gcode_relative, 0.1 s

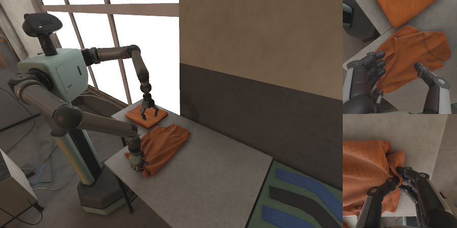R 566 -239 59, -1 1 -100, -45 -89 0, 0, tips 0 -8 145, 23 0 145, 0 10 149, -23 -1 144. L 550 110 207, 1 0 -100, 92 40 1, 65, tips 0 42 145, 23 -41 147, 0 -41 147, -23 -41 147. Base. Camera 901 -808 924, -16 79 -59, 98 17 -4

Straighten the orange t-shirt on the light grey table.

T1 G91 G1 X0.6 Y2.1 Z-1.5 A0.0 B0.0 C0.0 S0.0
T2 G91 G1 X0.0 Y0.0 Z0.0 A0.0 B0.0 C0.0 S65.4
